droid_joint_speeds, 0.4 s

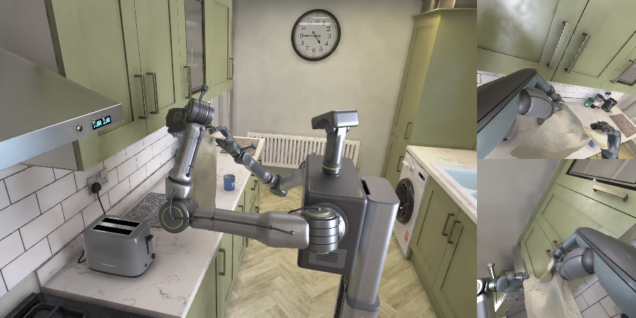R joints 23 45 128 83 2 42, 554 -254 1434, 22 91 34, 56 -40 72, 0, tips 19 59 144, 27 68 151, 4 59 147, -15 57 145, -33 60 130. L joints 84 16 109 51 -109 90, 605 -33 1533, 4 -85 -53, -100 -3 -4, 0, tips 20 -57 147, 27 -66 151, 3 -57 148, -15 -57 145, -33 -60 130. Torso joints 795. Camera 172 999 1828, 20 -91 -37, -97 -22 2

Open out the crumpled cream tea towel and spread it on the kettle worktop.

[0.15, 0.10, 0.02, 0.05, -0.55, 0.53, 1.00, 0.000, 0.000, 0.000, 0.000, 0.000, 0.000, 0.000, 0.000, 0.000, 0.000, 0.000, 0.000, 0.000, 0.000, 0.000, -0.16, 0.28, 0.21, 0.35, 0.08, 0.22, 1.00, 0.000, 0.000, 0.000, 0.000, 0.000, 0.000, 0.000, 0.000, 0.000, 0.000, 0.000, 0.000, 0.000, 0.000, 0.000, 0.000]
